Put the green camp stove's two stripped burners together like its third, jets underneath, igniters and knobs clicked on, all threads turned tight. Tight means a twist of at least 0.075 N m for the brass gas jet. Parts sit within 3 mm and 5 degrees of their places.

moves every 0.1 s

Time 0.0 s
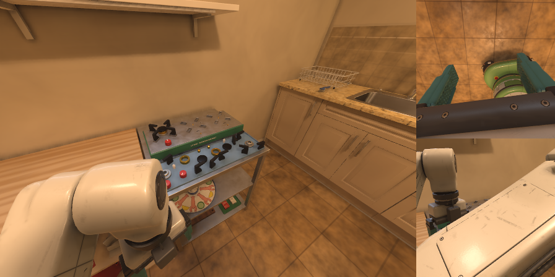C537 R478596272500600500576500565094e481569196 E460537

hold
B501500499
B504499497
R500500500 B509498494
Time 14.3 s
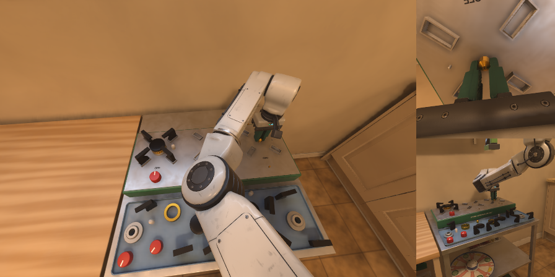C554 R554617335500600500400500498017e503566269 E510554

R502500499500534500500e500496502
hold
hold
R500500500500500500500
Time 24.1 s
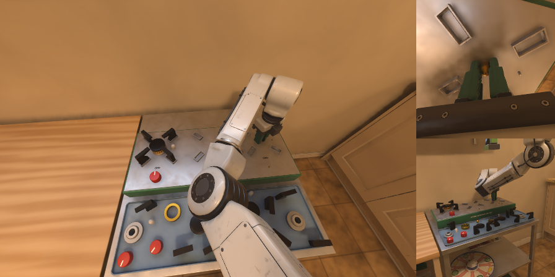C554 R554617333500600501592500538016e505572267 E510554

R500499499500558500500e495491503
R500499499500559500500
R500499499500559500500
R500499499500560501500
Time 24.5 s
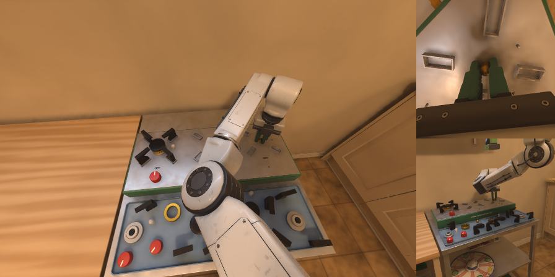C554 R554617333500600501594500465016e502567268 E510554

R500499499500560501500e496489503
R499499499500560500500
R499499499500560500500
R499499499500560500500e497493502
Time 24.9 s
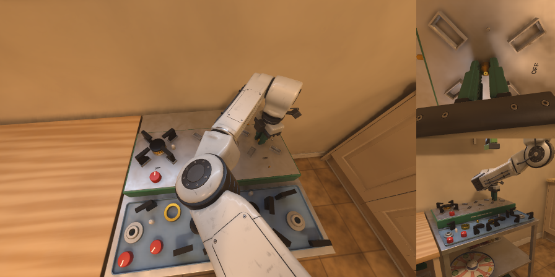C554 R554618333501600500534500406016e500563269 E510554

R499499500500559500500e499498501
R499499500500559500500e500500500
R499499500501560500500e500500500
R499499500501560500500e500500500
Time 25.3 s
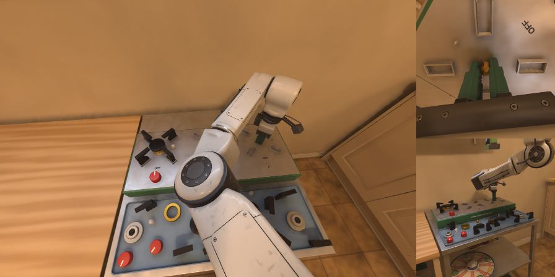C554 R554618333501600500441500420016e500562270 E510554

R499498500501559500500e500500500
R500498500501559500500e500500500
R500498500500560500500e500500500
R500498500500558500510e500499501
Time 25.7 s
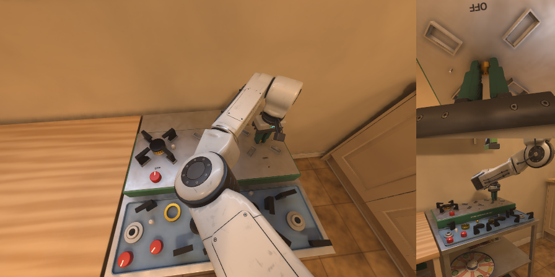C554 R554618333500600500402500483016e501562270 E510554

R500498500500540500500
R500498500500517500500
hold
hold
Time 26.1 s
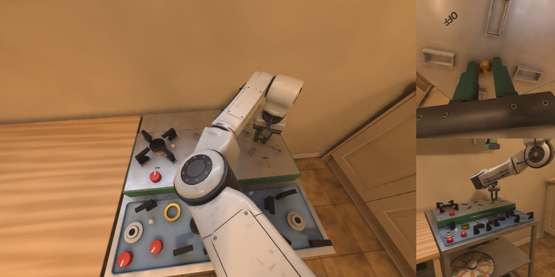C554 R554617333500600499404500529026e500561270 E510554

hold
R500500500500476500500e506518494
R500500500500452500500
R500501499500441500500
